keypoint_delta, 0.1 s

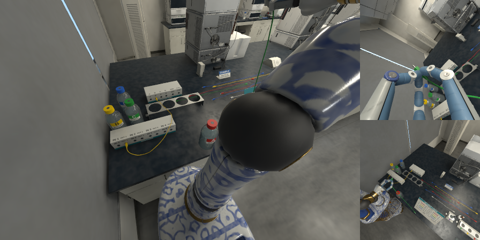R 250 18 465, -41 13 90, 8 99 -11, 0, tips 0 -4 139, 10 2 143, -10 3 143. Base. Camera 723, 0 75 66, 100 0 0

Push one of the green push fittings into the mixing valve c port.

R469471522510482507512519502t500513491i471487475m529487475
